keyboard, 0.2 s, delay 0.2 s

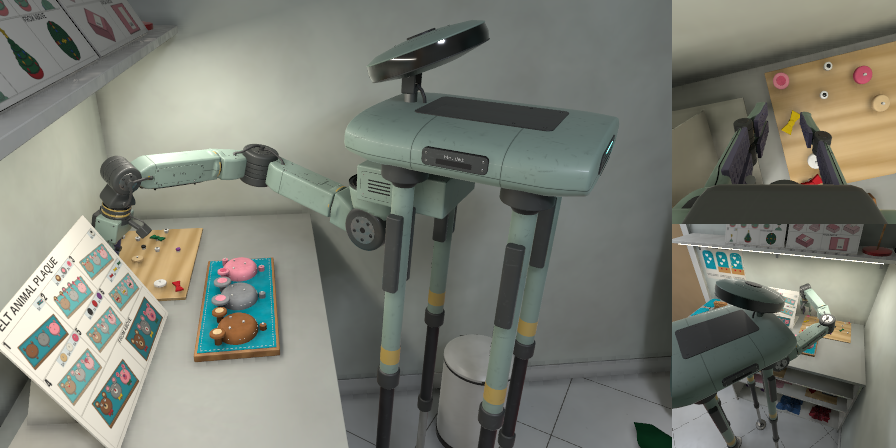R -544 656 1143, -29 96 3, 12 1 99, 41. Base. Camera 752, 0 43 90, 100 -1 0

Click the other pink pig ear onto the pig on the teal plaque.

> a13 f14 q3
